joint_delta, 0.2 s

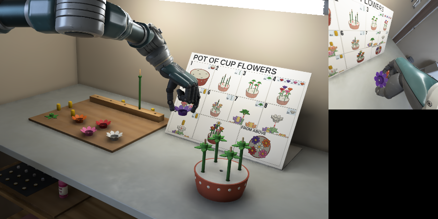R joints 54 102 -73 98 54 -70 94, 349 -653 161, -1 -2 -100, 10 -99 2, 29, tips 15 16 125, 15 76 126, 6 44 72, -10 40 64, -21 39 58. Torso joints 752. Base. Camera -699 -898 543, 90 26 -34, 29 -96 3

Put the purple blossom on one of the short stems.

R495549488460540560436498t500501500i500499500m500500500r500500500l500500500
